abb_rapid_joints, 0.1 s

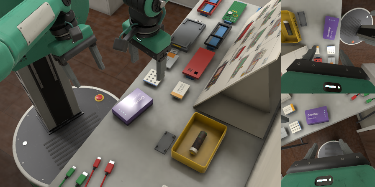R joints 109 3 -93 138 -97 89 -52, 308 39 75, 40 6 -92, 13 -99 0, 75. L joints 107 44 -91 127 107 -91 0, 424 151 122, 0 -1 -100, -99 -13 0, 80. Torso joints 517. Camera 861 -170 704, -51 34 -79, 61 79 -5
T_ROB_R: MoveAbsJ [109.5,3.2,-92.8,137.6,-97.2,88.7,-52.4], vmax, fine, tool0;
T_ROB_R: g_MoveTo 75.0;
T_ROB_L: MoveAbsJ [107.4,44.4,-90.9,127.2,106.8,-91.0,0.2], vmax, fine, tool0;
T_ROB_L: g_MoveTo 79.6;
Set_torso [517.2];

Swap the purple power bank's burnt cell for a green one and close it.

Stop;
